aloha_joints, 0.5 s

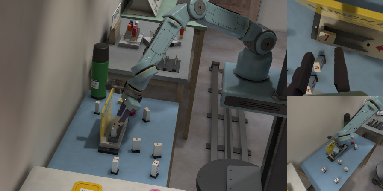R joints -34 62 25 75 -67 39 -132, 557 496 134, 36 19 -92, 47 -88 1, 35. Torso joints 526. Camera 281 2031 1053, 11 -88 -47, -98 -18 9
[-0.588, 1.079, 0.442, 1.302, -1.161, 0.689, -2.301, 0.49, 0.526]

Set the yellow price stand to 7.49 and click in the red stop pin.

[-0.568, 0.995, 0.351, 1.510, -1.366, 0.256, -2.138, 0.49, 0.526]
